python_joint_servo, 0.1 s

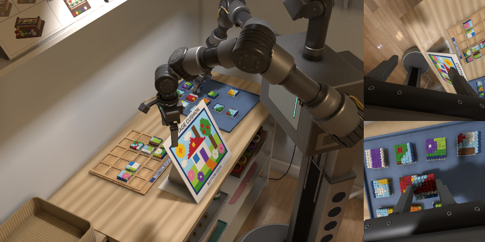R joints 22 95 -99 84 1 -4 -46, 185 -786 69, 24 -26 -93, -73 -69 0, 49. L joints 136 -13 -139 83 -31 50 -166, 535 -20 435, 0 0 -100, 0 -100 0, 110. Torso joints 847. Base. Camera 786 1043 1330, -21 -76 -61, -96 29 -3
right.servo_j([0.385, 1.658, -1.721, 1.459, 0.023, -0.068, -0.798])
right.gripper.move(0.049)
left.servo_j([2.375, -0.234, -2.432, 1.457, -0.532, 0.877, -2.892])
left.gripper.move(0.110)
torso.move(0.847)
base.move(0.000, 0.000, 0.000)

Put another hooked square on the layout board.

right.servo_j([0.569, 1.649, -1.599, 1.518, -0.378, -0.048, -0.819])
right.gripper.move(0.039)
left.servo_j([2.381, -0.234, -2.432, 1.453, -0.533, 0.885, -2.894])
torso.move(0.843)
